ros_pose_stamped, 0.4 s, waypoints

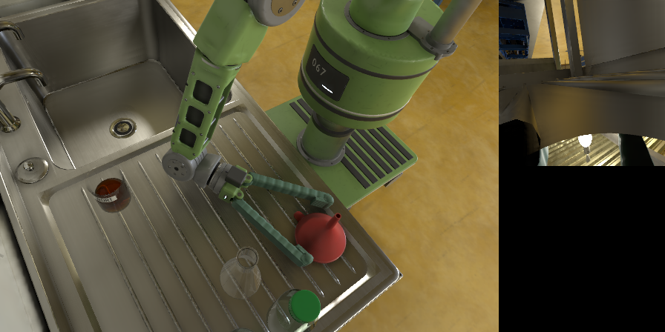R 482 320 928, -52 84 -15, -85 -52 0, 124. Camera 806 417 1602, -37 -38 -85, -82 56 11
pose: {position: {x: 0.4822, y: 0.3195, z: 0.9277}, orientation: {x: -0.662, y: 0.371, z: 0.568, w: 0.319}}
gripper: {position: 0.1238}

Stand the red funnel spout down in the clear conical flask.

pose: {position: {x: 0.4817, y: 0.3368, z: 0.9157}, orientation: {x: -0.669, y: 0.371, z: 0.561, w: 0.316}}
gripper: {position: 0.1211}
